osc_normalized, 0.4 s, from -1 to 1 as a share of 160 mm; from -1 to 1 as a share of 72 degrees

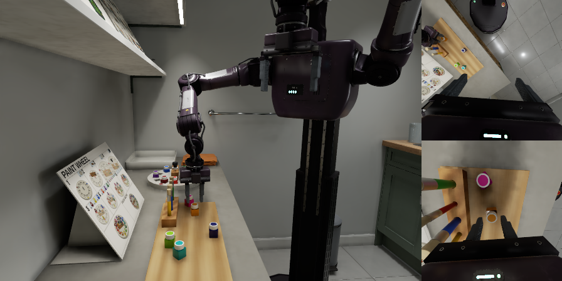R 408 -292 72, 0 0 -100, -78 63 0, 40. L 490 82 486, 0 0 -100, 0 100 0, 110. Base. Camera 1091 334 470, -77 -62 -18, -63 78 1

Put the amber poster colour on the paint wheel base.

[-0.001, -0.002, -0.069, 0.000, 0.000, 0.000, 0.27, 0.000, 0.000, 0.000, 0.000, 0.000, 0.000, -1.00, 0.000, 0.000, 0.000]
